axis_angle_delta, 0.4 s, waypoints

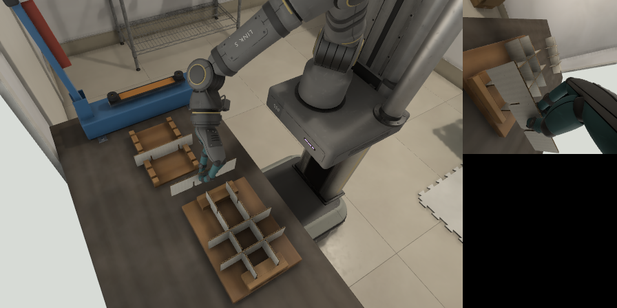R 491 98 917, 43 4 -90, -1 100 4, 1, tips 12 30 104, 17 43 106, 4 44 105. Base. Camera 649 436 1503, -33 -49 -80, -86 51 5

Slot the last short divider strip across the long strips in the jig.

position: -2.3 6.9 -0.6; rotation: 0.63 0.75 0.21 2.5; gripper: 0.0; thumb: 0.0 0.1 -0.1; index: 0.0 -0.2 -0.1; middle: 0.0 0.0 0.0
base: 0.0 0.0 0.0
